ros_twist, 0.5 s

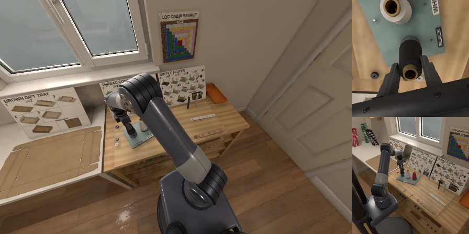R 528 294 902, 0 -1 -100, -94 -35 0, 38. Base. Camera 14 132 1533, 60 -19 -78, -31 -95 0

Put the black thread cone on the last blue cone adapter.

twist: {linear: {x: 0.000, y: 0.000, z: -0.017}, angular: {x: 0.00, y: 0.00, z: 0.00}}
gripper: {position: 0.032}
cmd_vel: {linear: {x: 0.000, y: 0.000}, angular: {z: 0.000}}
